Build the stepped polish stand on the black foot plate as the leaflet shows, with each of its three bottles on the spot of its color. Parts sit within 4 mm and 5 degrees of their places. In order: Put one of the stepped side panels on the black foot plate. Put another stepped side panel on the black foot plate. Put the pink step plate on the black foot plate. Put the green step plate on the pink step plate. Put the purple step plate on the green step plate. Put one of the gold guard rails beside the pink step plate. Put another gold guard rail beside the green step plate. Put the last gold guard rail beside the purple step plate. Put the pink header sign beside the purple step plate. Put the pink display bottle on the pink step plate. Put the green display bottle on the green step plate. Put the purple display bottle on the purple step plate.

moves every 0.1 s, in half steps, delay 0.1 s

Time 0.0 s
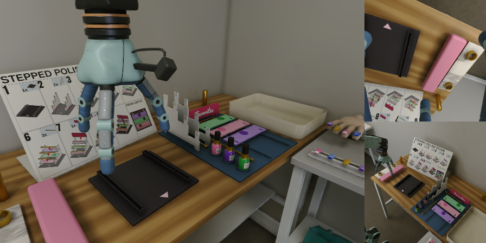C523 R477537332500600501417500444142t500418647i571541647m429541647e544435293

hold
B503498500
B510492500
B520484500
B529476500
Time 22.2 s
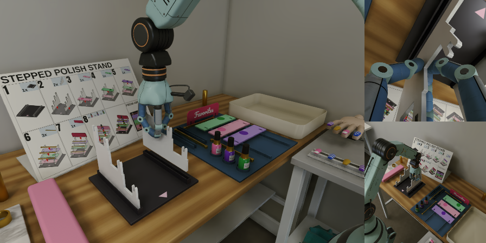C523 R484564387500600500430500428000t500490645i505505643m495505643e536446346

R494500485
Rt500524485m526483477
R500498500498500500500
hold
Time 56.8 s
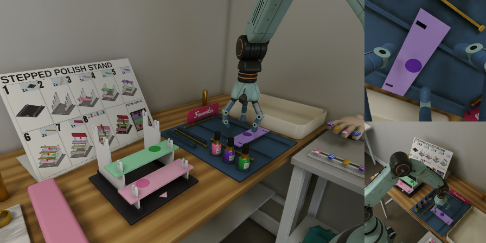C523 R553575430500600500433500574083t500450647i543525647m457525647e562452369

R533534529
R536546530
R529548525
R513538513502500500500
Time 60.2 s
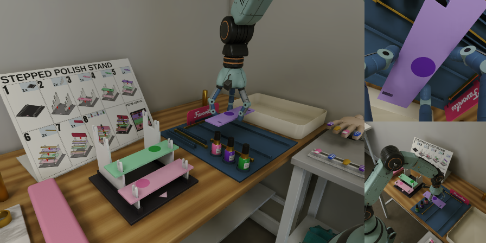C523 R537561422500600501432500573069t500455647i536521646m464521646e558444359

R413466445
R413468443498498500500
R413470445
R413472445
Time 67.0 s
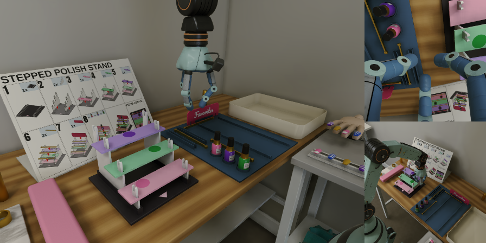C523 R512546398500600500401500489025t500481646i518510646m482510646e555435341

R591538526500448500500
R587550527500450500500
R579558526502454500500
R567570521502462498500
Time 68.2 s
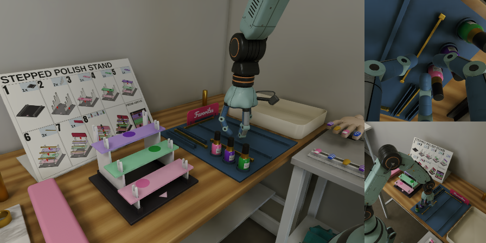C523 R544573408500600500426500433024t500480647i517510646m482510647e559442356

R486510516
R471522531502500500500
R466538536
R471548531
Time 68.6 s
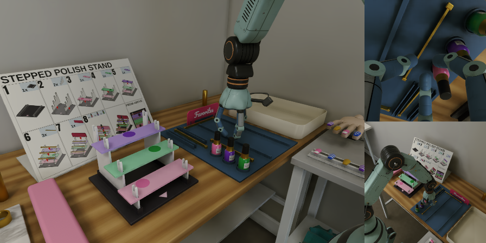C523 R540576412500600501426501433024t500480647i517510646m482510647e557445359

R484550518
R495544507
R500534500
R500524498
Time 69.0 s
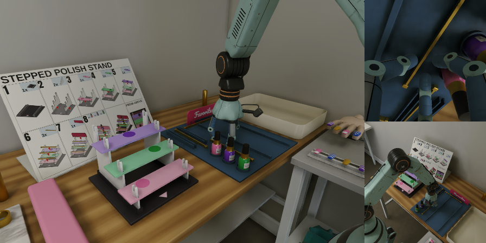C523 R537586415500600501426501433024t500480647i517510646m482510647e553453366

R500514500
hold
hold
Rt500505500i496498500m504497500
hold
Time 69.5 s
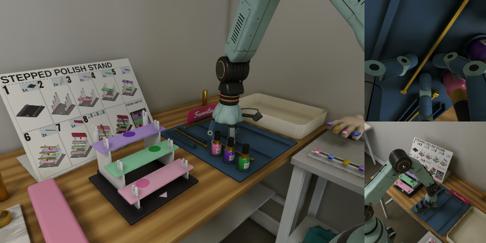C523 R537588415500600501425501433024t500480646i517510646m483510646e553454368

hold
R502502500t500505500i496497500m505497500
Rt500505500i496497500
Rt500505500i496497500m505496499
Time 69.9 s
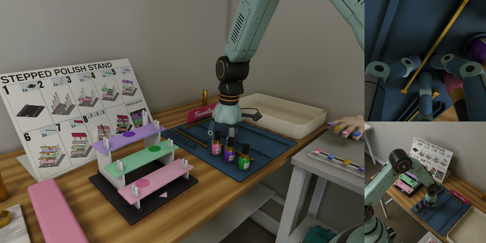C523 R536588416500600501426501433017t500485646i514508646m485510647e553454368

Ri496498500m506495499
Rt500510495i486492492m516490491
Rt500520487i475485480m527484480
Rt500523485i475484478m525485479
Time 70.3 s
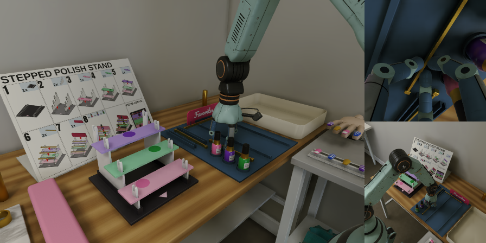C523 R537588416500600501426501433006t500490647i508506646m490507647e553454368

Rt500518488i482486485m516488487
Rt500518489i481487485m519487485
Rm518487486
hold
hold
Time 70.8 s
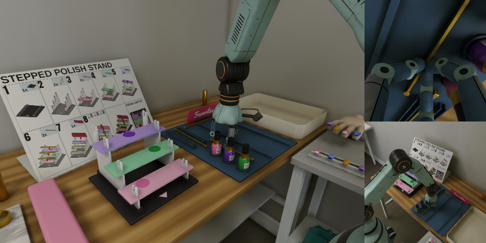C523 R537588415500600501426501433000t500491645i505505644m494506644e553454368

R500470500
R498436498500502500500
R495412492500506500500t500518490
R491404487500510500500
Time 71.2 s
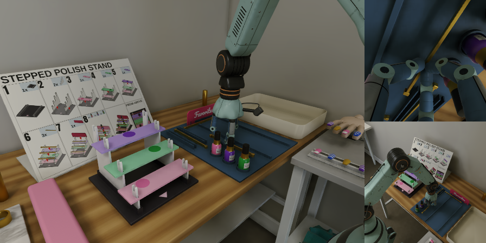C523 R537582416500600501425501434000t500491645i505505644m494506644e554450364

R481402478498516500500
R472408467498524498500t500517490i482487486
R462424450498538498500i483488487m517488487
R451440435498548498500t500516491i484488488m516489488
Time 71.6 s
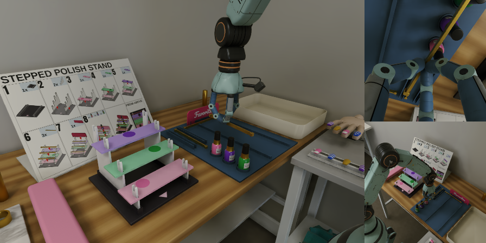C523 R533561411500600501418501443000t500491646i505505644m494506644e557440351

R444464426498556500500t500515491i484489488m515489489
R439484420498562500500i485489488
R436502416498562500500t500515492i485489489
R436514416496562500500m514489490
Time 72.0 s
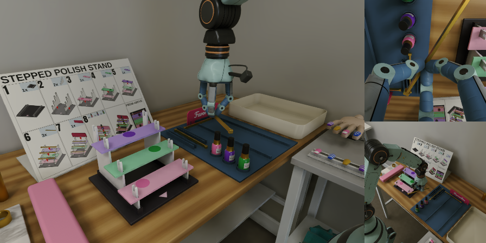C523 R521552395501600501402501481000t500491646i505505644m494506644e558434340

R437522418496562500500t500514492
R439528420498562500500i486490490m514490490
R439532418498562502500t500513492i487490490m513490490
R439532420498560502500t500513493i487490491m512491491
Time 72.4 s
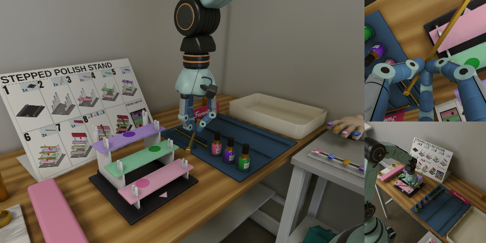C523 R508556377501600499404501526001t500491646i505505644m494506644e553433336

R444536426498556502500i488491491
R450540433498550502500
R465536454498536502500
R481530474498520502500
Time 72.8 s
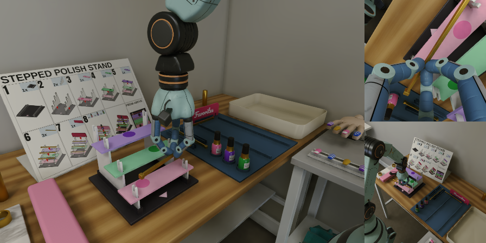C523 R495564361499600499422500563001t500491646i506505644m494506644e546436334

R493520489498510500500
hold
Rt500512493m512491492
R500500500
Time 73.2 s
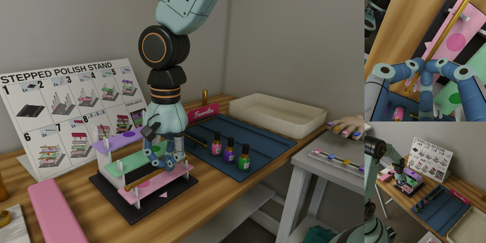C523 R493568357499600498429500571001t500491646i506505644m494506644e542438335

hold
hold
R502502514498502496500
R503504528495502492500
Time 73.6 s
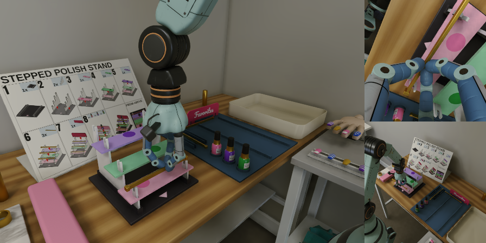C523 R492568357499600498429500571001t500491646i506505644m494506644e542438335

R501506530495502490500
R500504522495502492500
R501506512498502496500
R500508504
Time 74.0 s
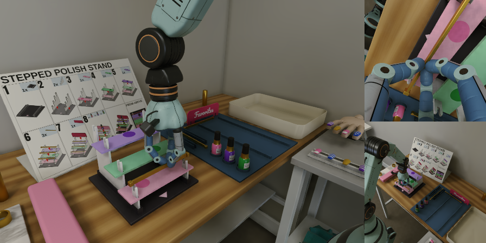C523 R493569363504600494431507572001t500491646i506505644m494506644e539441339

R500510500
R500512498
R500514500
R500514500
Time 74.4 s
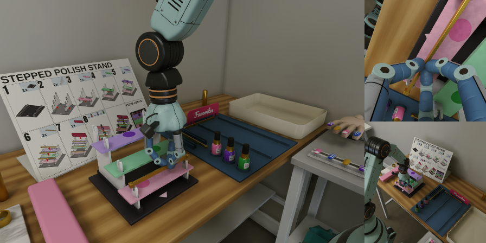C523 R493571363505600494431508572001t500491646i506505644m494506644e538442340

R500514500
R500512500m512491491
R500508500
Rt500513493
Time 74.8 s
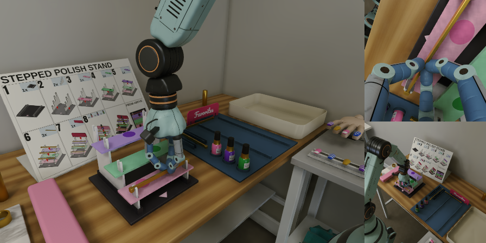C523 R493574363505600494431508572001t500491646i506505644m494506644e536443341

hold
Ri487490491m513490491
Rt500510494i490493493m510493493
Rt500503498i496497498m503497498
Rt500499500i501501500m499501500
Rt500497500i503502500m497502500
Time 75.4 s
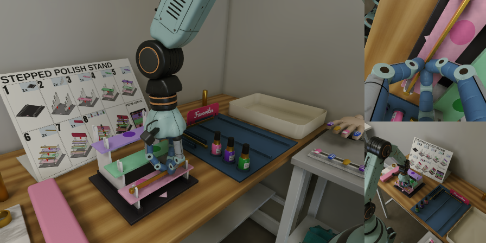C523 R493575363505600494431508572001t500490646i506505645m494506644e536443341

Rt500495500i504502500m496502500
Rt500491500i508503501m492503501
Ri509503502m492503502
Rm493502502
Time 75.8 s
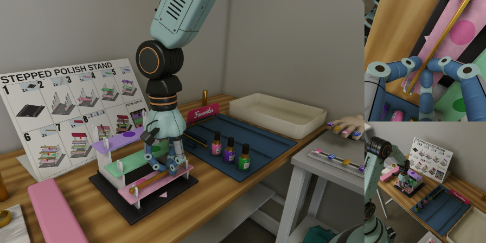C523 R493575363505600494431508572011t500484646i510508645m490508645e536443341

hold
Ri502501500
hold
Ri501500500
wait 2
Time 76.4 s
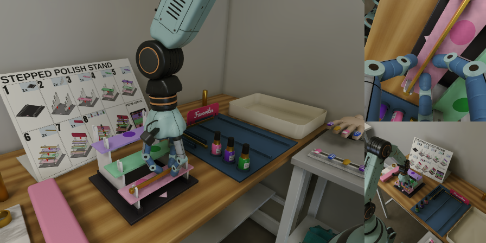C523 R493575363505600494431508572024t500480646i517510646m483510647e536443341

R502472502500498500500t500488500i511506500m489506500
R505444506500494500500t500476500i521512500m478512500
R516432518502476504500t500475500i523513500m477513500
R528436533505454506500
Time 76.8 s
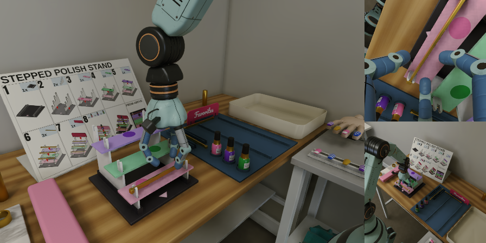C523 R494567364505600495428507569054t500463647i530517647m470517647e540441339

R537452544505442508500
R540472550505438510500i503502500
R542488552505434510500
R544498552505434510500
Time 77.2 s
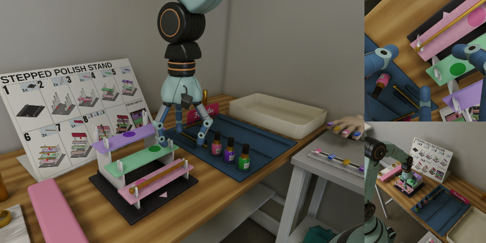C523 R502558374499600499405499533079t500452646i541524646m459524647e550435336

R542504552503434510500
R542508552501434510500
R542510552499434510500
R542512552499434510500
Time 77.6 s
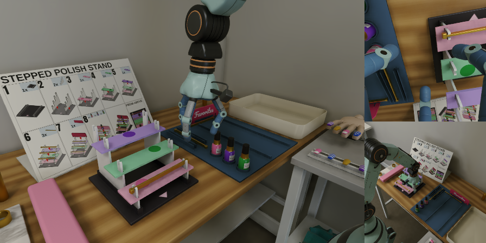C523 R511559385492600499402492484079t500452646i541524647m459524647e554434338

R540514550499438510500
R537514544497442508500
R528512533497456506500
R517508522498472504500
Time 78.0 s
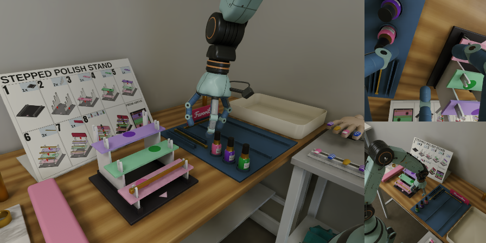C523 R519562395487599491419485444079t500452646i541524647m459524647e556437346

R509504513500484502500
hold
hold
hold
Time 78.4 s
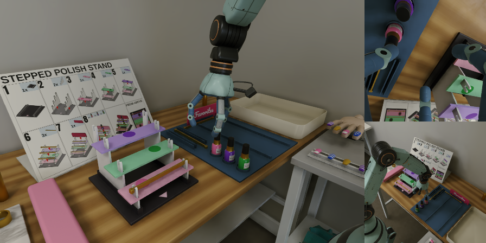C523 R521563397487599490425483436079t500452646i541524647m459524647e556439349

hold
R490502515
R477510533500498500500
R472536541
R474560539
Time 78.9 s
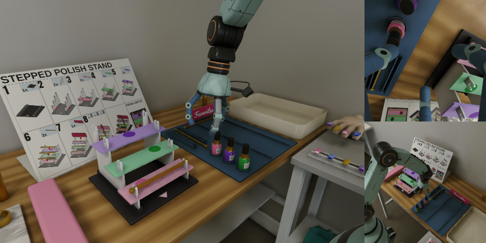C523 R519563400487599490425483436079t500452646i541524647m459524647e555441352

R485572524
R495572507
R498560498
R498546496
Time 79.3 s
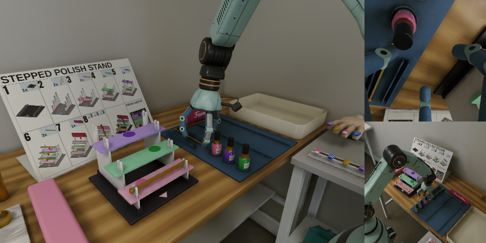C523 R515576406487599489425483436079t500452646i541524647m459524647e549450362

R496534498
R498524498
R498514498
hold
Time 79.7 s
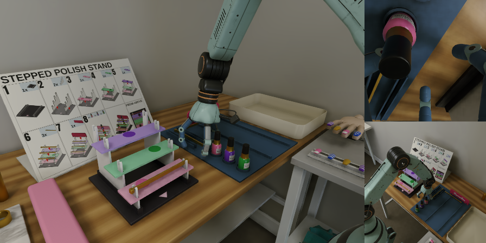C523 R515586405487599490425483435079t500452646i541524647m459524647e547455365

hold
R500500500
R500500502
R495500507t500500501
R487500513
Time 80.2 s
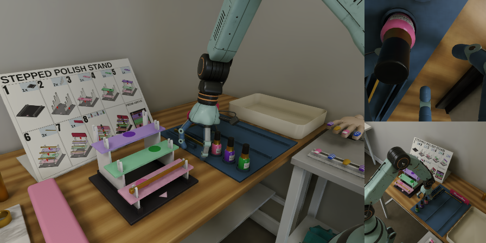C523 R515586405487599490425483435079t500452646i541524647m459524647e547455365

R486500516
R486500518
R486500518
R486500516
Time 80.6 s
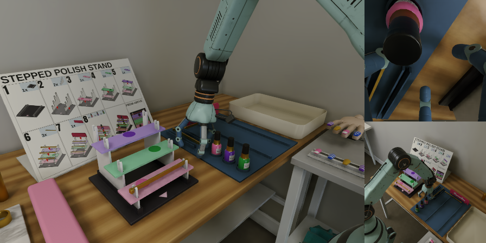C523 R512586408487599490425483436079t500452647i541524647m459524647e545457367

R486500516t500500499
R486500516
R486502516
R486500516
